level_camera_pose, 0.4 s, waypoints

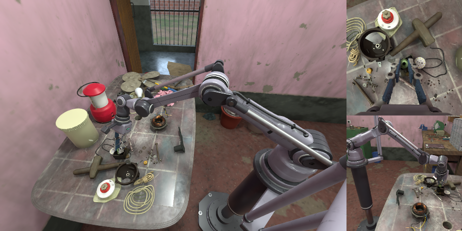R -258 590 364, -23 88 -41, -87 1 50, 18. Camera 1388, 0 71 70, 100 0 0
R435648341477588459413501550018

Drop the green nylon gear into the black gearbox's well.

R434649342477588460414500550010
